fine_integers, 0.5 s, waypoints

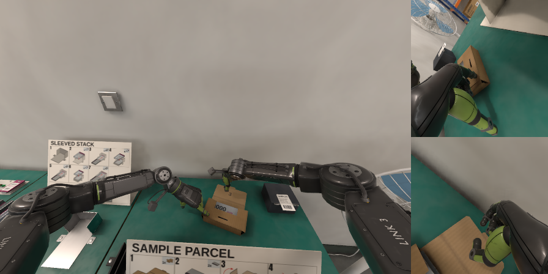R 607 -87 39, -7 4 -100, 100 7 -7, 15, tips 17 26 107, 17 68 108, 6 44 74, -10 40 67, -22 39 60. L 472 56 42, 15 -14 -98, 32 94 -9, 72, tips 15 12 123, 16 -106 124, 6 -43 74, -10 -40 66, -21 -39 60. Base. Camera 114 2 620, 86 2 -51, 2 -100 0
60667,-8732,3895,-20905,-22359,297,1480,1708,2600,10661,1706,6808,10793,628,4351,7440,-985,4016,6656,-2165,3925,6012,47173,5602,4185,4726,29274,-1757,7159,1511,1194,12310,1552,-10606,12359,623,-4322,7407,-976,-4009,6617,-2128,-3929,5974,0,0,0

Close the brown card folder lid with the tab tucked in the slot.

62300,-8668,680,-23645,-19420,945,1487,1710,2572,10672,1756,6755,10764,615,4408,7415,-989,4019,6681,-2147,3927,6022,46946,5926,3316,4858,29313,-1305,5641,1517,1200,12336,1948,-9742,12666,618,-4405,7416,-978,-4010,6577,-2088,-3935,6016,3,-2,0
